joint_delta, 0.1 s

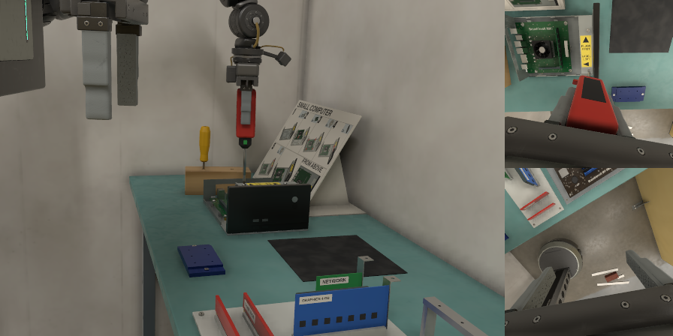R joints -24 132 16 115 -61 28 137, 424 -469 361, 0 0 -100, 0 -100 0, 110. L joints 112 21 -119 93 -68 19 -19, 564 192 268, 1 0 -100, 1 -100 0, 42. Torso joints 833. Base. Camera 539 -981 411, 4 98 -21, 100 -3 4

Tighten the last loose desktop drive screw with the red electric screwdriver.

R497502501497501502500500 L493500497497504498497490 B500500500
